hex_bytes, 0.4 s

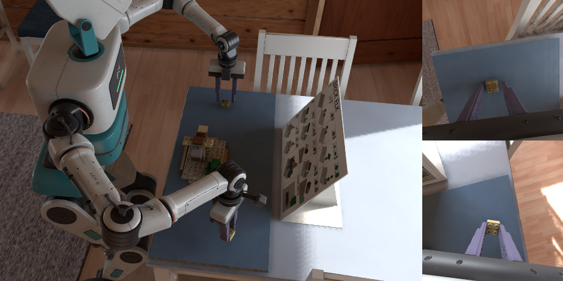R 57 1151 715, 1 100 0, -49 0 -87, 30. L 66 1171 1320, 0 100 0, 99 0 -12, 45. Base. Camera 1224, 1 73 68, 100 -1 0

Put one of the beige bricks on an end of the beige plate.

5BD56A67F8057E8B98FFF800800800800800800A52800800800
